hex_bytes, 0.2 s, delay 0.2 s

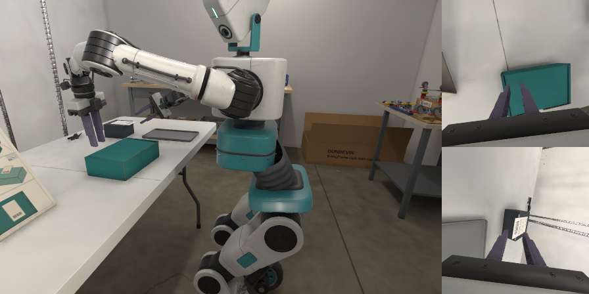R -431 306 1325, -84 50 19, -49 -86 10, 40. L -444 288 861, 3 99 14, 25 -14 96, 28. Base. Camera 1157, 1 33 94, 100 -2 0

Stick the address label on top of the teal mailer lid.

7FE806855800800800AFF800800800800800800C7F800800800
